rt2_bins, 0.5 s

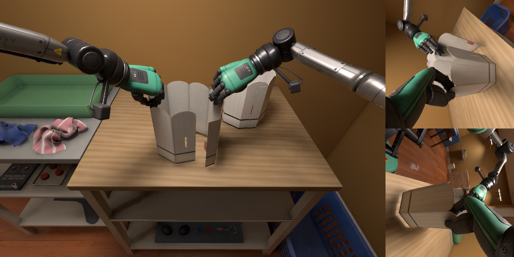R 620 -75 998, 37 45 -81, -65 75 11, 0, tips 15 42 124, 23 54 125, 7 53 125, -10 43 56, -22 41 51. L 585 122 1011, 51 15 -85, -23 97 3, 0, tips 16 -41 124, 24 -52 125, 9 -52 125, -10 -43 56, -22 -42 51. Base. Head 0 36. Camera 135 0 1319, 74 0 -67, 0 -100 0

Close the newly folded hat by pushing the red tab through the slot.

0 121 131 126 129 128 101 255 128 128 128 128 128 128 128 128 128 128 128 128 128 128 128 129 126 127 128 129 123 255 128 128 128 128 128 128 128 128 128 128 128 128 128 128 128 128 128 128 128 128
